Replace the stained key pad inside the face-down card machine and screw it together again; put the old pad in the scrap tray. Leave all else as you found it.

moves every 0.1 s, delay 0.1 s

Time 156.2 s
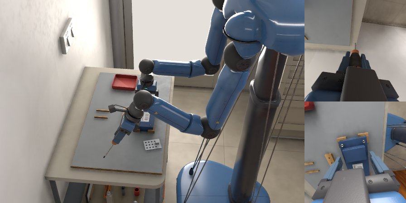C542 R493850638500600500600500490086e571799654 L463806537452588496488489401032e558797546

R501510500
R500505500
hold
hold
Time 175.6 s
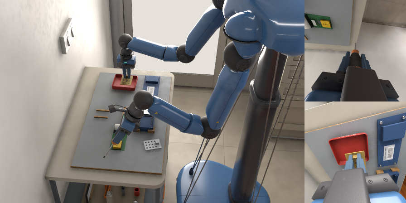C542 R464848696500600500599500487013e539789669 L463806537452588496488489401032e558797546

R494510514
R498507505
R500502500
hold
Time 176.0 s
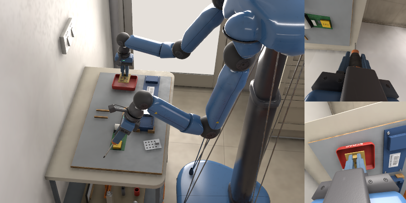C542 R462851700500600500599500487013e537787671 L463806538452588496488489401032e558797546

hold
hold
R501505499
R502511497
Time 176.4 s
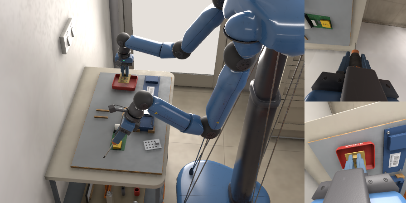C542 R463853699500600500599500487013e537788671 L463806538452588496488489401032e558797546

R501515497
R500515499
R500512500
R501509500
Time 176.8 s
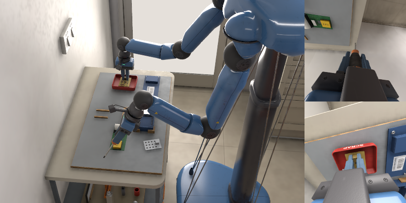C542 R463858698500600500599500487013e537787671 L463806537452588496488489401032e558797546

hold
hold
hold
R500500500500500500519
hold
